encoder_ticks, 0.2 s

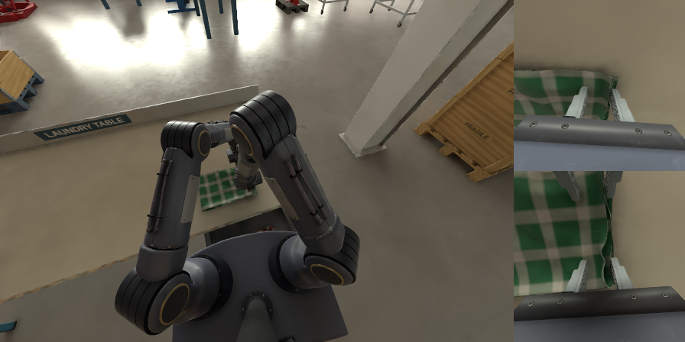R joints -46 58 -28 116 -16 11 38, 412 -55 849, 21 -5 -98, 10 -99 7, 37. L joints -28 74 -13 63 4 61 27, 523 -44 849, -20 -9 -98, 10 -99 7, 37. Torso joints 569. Base. Head -12 57. Camera 42 -14 1569, 53 -11 -84, -20 -98 0
1520,2705,1734,3368,1869,2168,2476,37,1735,2889,1901,2760,2093,2737,2354,37,569,0,0,2048,1916,2701

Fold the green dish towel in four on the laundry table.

1539,2696,1721,3383,1856,2156,2460,37,1724,2907,1907,2729,2099,2746,2368,37,569,0,0,2048,1916,2701
